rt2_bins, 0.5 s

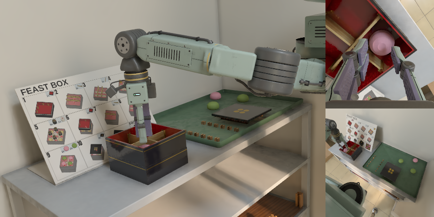R 513 445 125, 0 0 -100, -72 69 0, 38. Base. Camera -223 1027 458, 71 -64 -28, -69 -72 -10

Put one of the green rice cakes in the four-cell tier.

0 158 52 139 128 128 128 127 128 128 128
